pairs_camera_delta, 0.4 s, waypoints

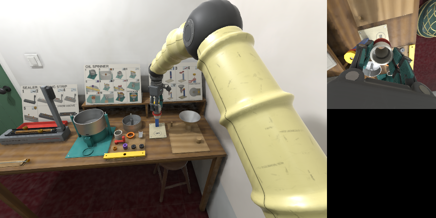R -42 -15 864, -2 86 51, -40 46 -79, 51. Camera 665, 0 -85 -52

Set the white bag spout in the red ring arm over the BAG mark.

position x=+0 y=+18 z=+9 rotation rx=+0.2 ry=+0.0 rz=+0.0 grip=-10
